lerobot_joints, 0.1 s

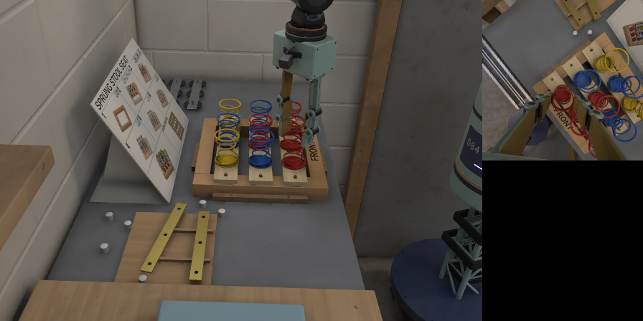R joints 0 34 115 0 32 -29, 712 -4 998, 0 0 -100, 47 -88 0, 59. Torso joints 171. Base. Camera 1137 931 1575, -24 -80 -55, -96 28 2
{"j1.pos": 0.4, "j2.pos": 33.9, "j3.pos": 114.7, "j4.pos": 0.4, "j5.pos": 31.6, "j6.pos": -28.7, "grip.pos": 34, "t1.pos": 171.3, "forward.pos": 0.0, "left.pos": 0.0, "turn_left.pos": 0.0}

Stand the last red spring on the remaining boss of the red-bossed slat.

{"j1.pos": 0.5, "j2.pos": 33.9, "j3.pos": 114.7, "j4.pos": 0.4, "j5.pos": 31.6, "j6.pos": -28.7, "grip.pos": 43, "t1.pos": 171.3, "forward.pos": 0.0, "left.pos": 0.1, "turn_left.pos": 0.0}
